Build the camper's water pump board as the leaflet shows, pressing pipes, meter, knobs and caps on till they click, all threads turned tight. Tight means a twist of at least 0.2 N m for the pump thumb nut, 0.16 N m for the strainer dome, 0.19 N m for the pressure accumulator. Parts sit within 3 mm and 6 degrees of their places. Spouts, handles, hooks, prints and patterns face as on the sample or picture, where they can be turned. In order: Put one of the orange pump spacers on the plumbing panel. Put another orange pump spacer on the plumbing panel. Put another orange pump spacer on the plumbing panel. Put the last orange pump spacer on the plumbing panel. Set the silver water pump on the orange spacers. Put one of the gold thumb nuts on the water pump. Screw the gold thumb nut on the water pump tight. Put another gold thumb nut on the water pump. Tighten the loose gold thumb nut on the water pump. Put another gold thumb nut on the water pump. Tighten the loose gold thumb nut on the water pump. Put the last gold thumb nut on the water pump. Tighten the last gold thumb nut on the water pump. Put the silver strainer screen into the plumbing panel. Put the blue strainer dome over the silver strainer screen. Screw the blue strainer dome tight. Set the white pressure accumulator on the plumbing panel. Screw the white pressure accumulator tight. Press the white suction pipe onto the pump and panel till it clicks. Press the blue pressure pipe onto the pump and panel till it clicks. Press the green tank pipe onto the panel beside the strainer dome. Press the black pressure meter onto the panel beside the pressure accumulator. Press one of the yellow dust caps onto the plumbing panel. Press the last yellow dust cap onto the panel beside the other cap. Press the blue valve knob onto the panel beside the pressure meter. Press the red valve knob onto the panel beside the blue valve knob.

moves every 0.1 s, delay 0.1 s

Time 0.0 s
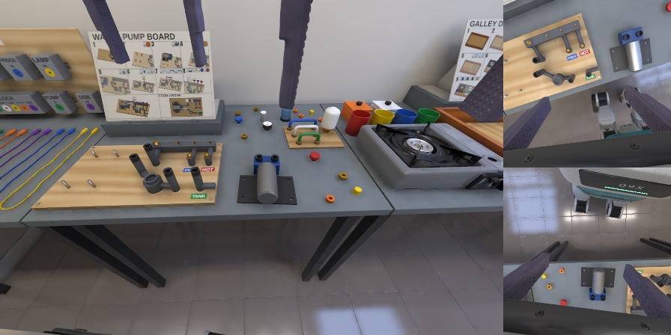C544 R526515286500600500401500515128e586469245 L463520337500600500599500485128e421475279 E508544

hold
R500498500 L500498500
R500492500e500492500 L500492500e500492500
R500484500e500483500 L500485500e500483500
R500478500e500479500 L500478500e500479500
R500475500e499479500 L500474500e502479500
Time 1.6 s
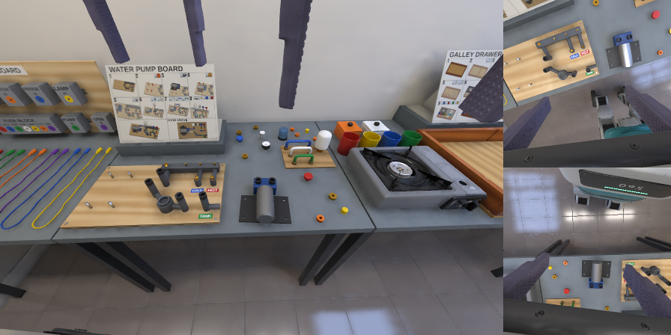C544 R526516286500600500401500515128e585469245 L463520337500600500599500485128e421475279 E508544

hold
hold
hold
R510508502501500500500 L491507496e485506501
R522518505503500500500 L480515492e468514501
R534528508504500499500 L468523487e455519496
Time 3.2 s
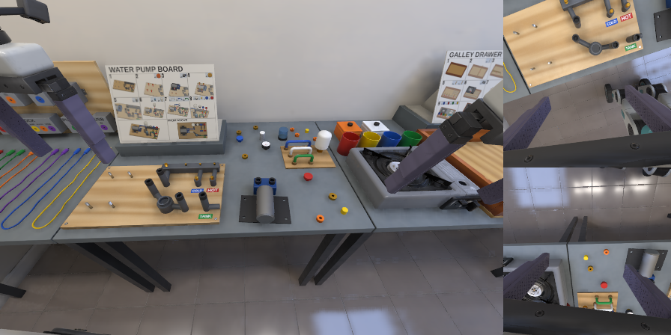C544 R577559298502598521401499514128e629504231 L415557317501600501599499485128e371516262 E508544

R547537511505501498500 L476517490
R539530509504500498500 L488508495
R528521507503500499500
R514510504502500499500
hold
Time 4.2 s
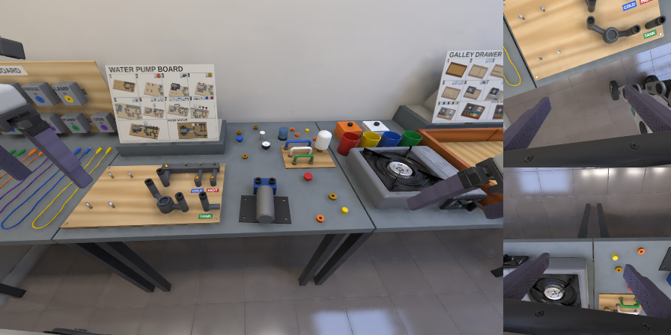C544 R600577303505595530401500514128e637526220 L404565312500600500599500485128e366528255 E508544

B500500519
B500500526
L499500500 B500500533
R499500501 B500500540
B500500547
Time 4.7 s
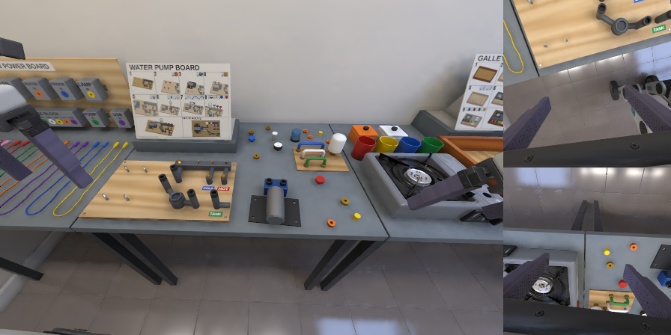C544 R600577303505595530401500514128e637525220 L404565312500600500599500485128e366528255 E508544

B500500554
L500500499 B500500559
B500500564
B500500568
L499500500 B500500572
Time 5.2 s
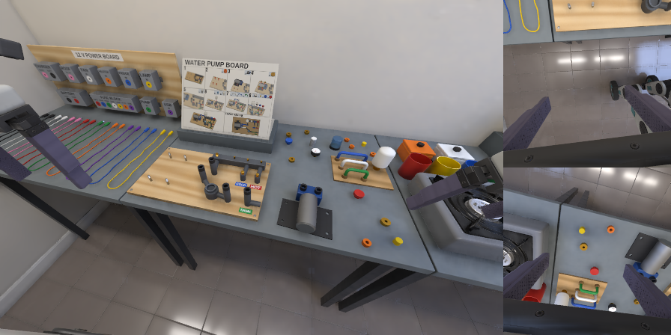C544 R600577303505595530401500514128e637525221 L404565312500600500599500485128e366529255 E508544

B500500575
B500500578
B500500580
B500500580
B500500581
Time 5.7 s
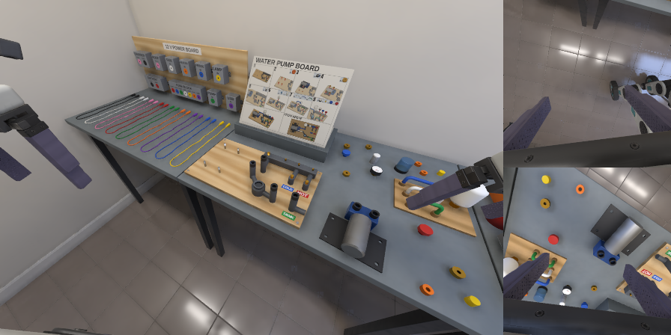C544 R600577303505595530401500514128e637525221 L404565312500600500599500485128e366529255 E508544

B500500581
B500500579
B500500577
B500500575
B500500572
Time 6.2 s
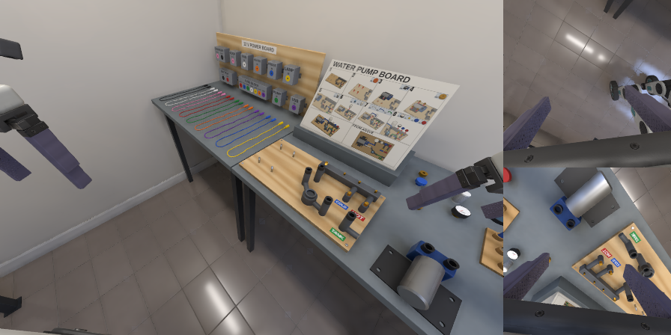C544 R600577303505595530401500514128e637525221 L404565312500600500599500485128e366529255 E508544

B500500568
B500500563
B500500558
B500500553
B500500547
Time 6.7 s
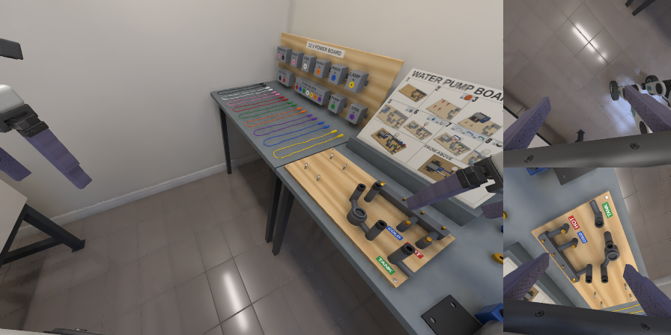C544 R600577303505595530401500514128e637525221 L404565312500600500599500485128e366529255 E508544

L501500500 B500500540
B500500532
B500500525
B500500518
R501500499 L500500501 B500500511
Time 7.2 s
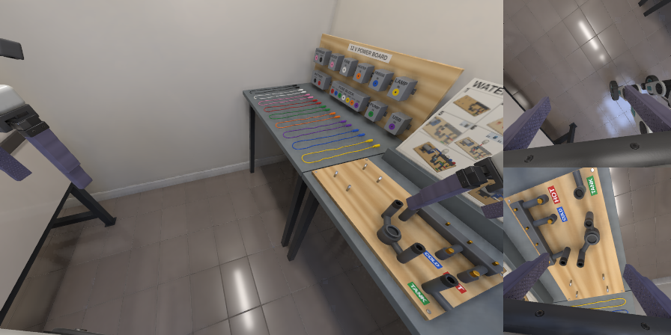C544 R600577303505595530401500514128e637525221 L404565312500600500599500485128e366529255 E508544

L501500501 B501500502
B508500491
B518500479
R501501502 L501500503 B530499466
R501501501500501500500 B540498454
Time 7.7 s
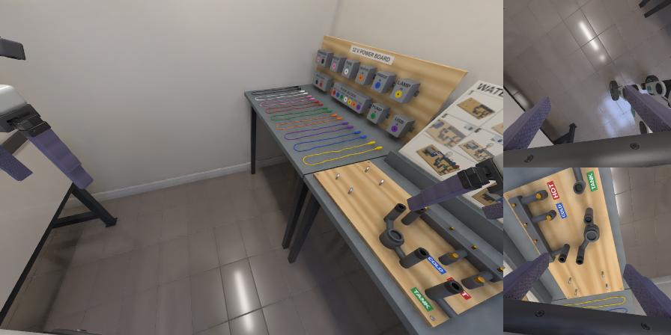C544 R600577303505595531401500514128e637526221 L405565312500600500599500485128e366528256 E508544

B548498444
B554497436
L501501501 B559496431
B562496428
R502501500 B563496427
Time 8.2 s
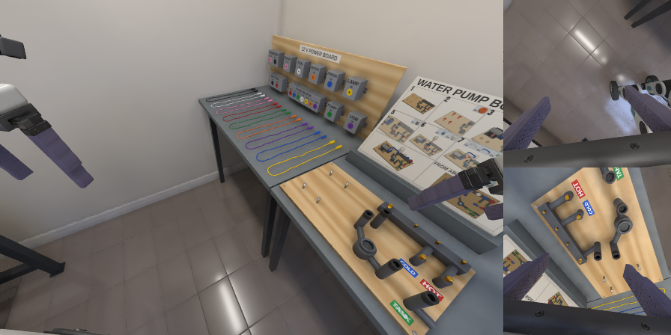C544 R600577303505595531401500515128e637526220 L405565312500600500599500485128e366528255 E508544

B561496428
B556496433
B551496440
B543497449
R499500500 B534499460
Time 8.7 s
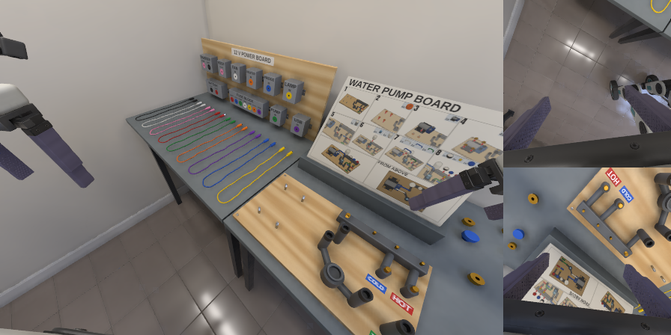C544 R601577303505595531401500515128e637526219 L405565312500600500599500485128e366528255 E508544

L499499498 B524500472
B513500484
R499499500 L498499498
hold
hold
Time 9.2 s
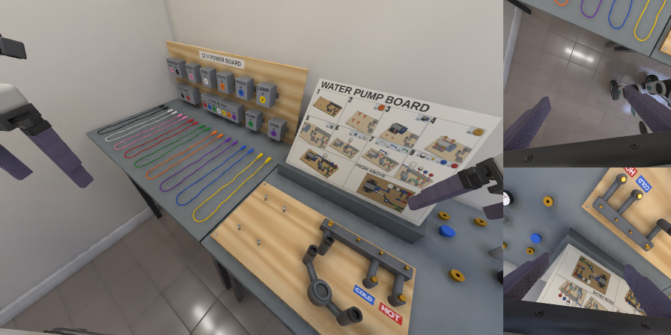C544 R600577303505595530401500515128e637526220 L404565312500600500599500485128e366528255 E508544

R500500500
hold
hold
hold
E493501
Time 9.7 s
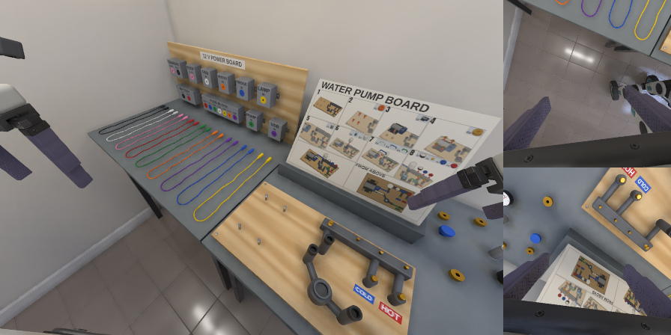C544 R600577303505595531401500515128e637526220 L404565312500600500599500485128e366528255 E508544

E471504
E439507
E407511
E386514
E382515
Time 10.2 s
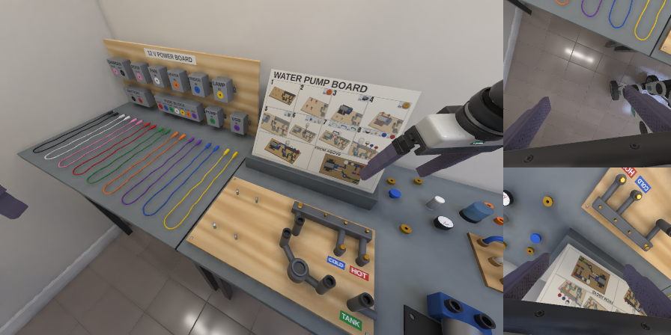C546 R577577328496595531401500487128e635525259 L386564282500600500599500513128e365528217 E492546

E396513
E426509
hold
hold
hold
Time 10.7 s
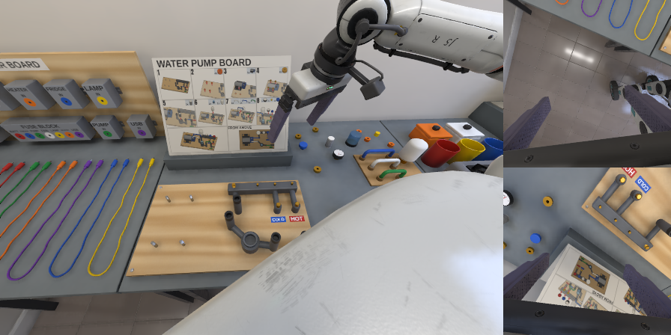C549 R527576352483595526416500445128e610524315 L376564228500600500583500555128e385527160 E467549

hold
hold
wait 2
R512503507500500500460
R526506515500501500460
R541509523500503500460
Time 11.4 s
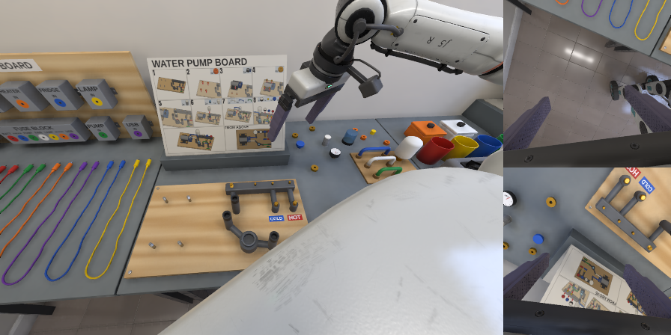C549 R530576355483595526417500444124e611526315 L376564227500600500583500556128e386527159 E466549

R552512530500504500460
R557515533500506500460
R558517533500509499471
R558518533500512499500e506520487
R557518533500514499500e504516490
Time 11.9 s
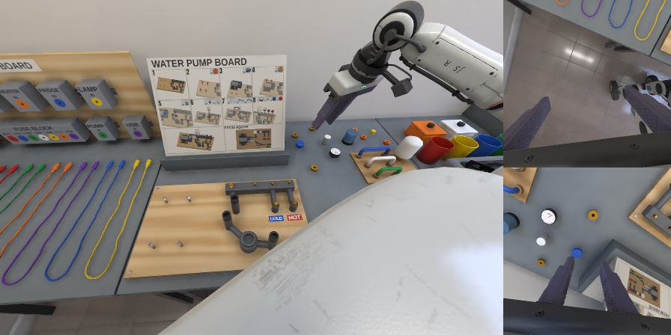C549 R559584371486595527411500455044e619541304 L376563227500600500583500556128e386527159 E466549

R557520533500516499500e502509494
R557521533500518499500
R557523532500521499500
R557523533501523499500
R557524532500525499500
